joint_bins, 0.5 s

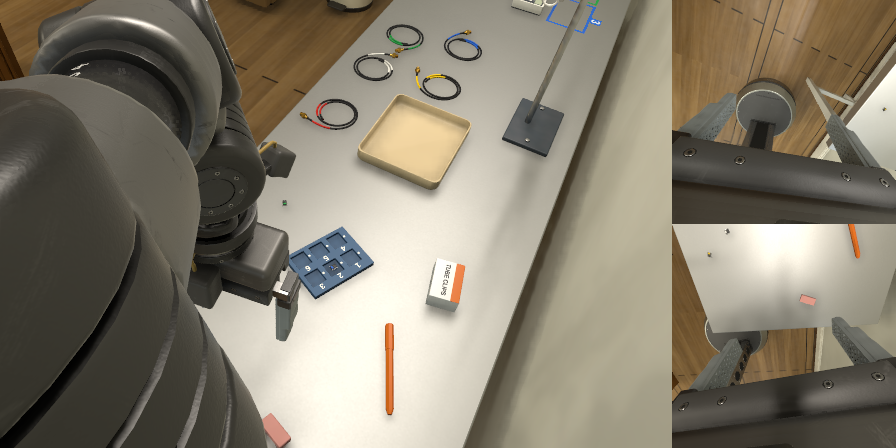R joints -15 116 5 121 -67 16 129, 357 -523 242, 0 0 -100, 0 -100 0, 110. L joints 124 -17 -137 83 -35 38 -164, 525 -50 230, 0 0 -100, 0 -100 0, 110. Torso joints 815. Camera 133 -671 715, 60 14 -79, 32 -94 8

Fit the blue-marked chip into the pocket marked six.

128 128 128 127 128 129 127 255 128 128 128 127 128 129 128 255 114
